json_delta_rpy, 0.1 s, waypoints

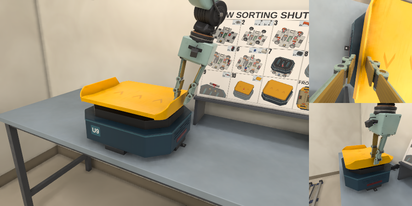R 861 -217 229, 0 23 -97, 1 97 23, 30. Base. Camera 52 -495 510, 84 42 -34, 46 -89 3

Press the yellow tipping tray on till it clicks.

{"arm": {"position": {"x": -1.2, "y": -7.4, "z": 32.9}, "rotation": {"roll": -0.1, "pitch": 0.1, "yaw": 0.1}}, "base": {"forward": 0.0, "left": 0.3, "turn_left": 0.0}}
